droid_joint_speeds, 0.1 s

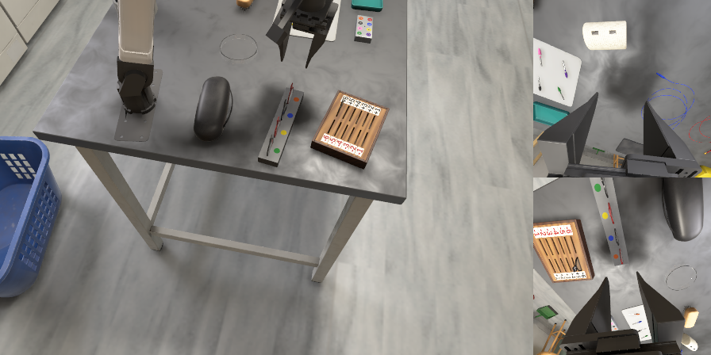R joints 9 16 86 79 90 -63, 380 -286 123, -2 0 -100, -95 31 2, 45. L joints -1 26 76 79 86 1, 400 291 111, -1 -7 -100, -3 100 -7, 75. Camera 320 -828 620, 2 49 -87, 100 1 3

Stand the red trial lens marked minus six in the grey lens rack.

done
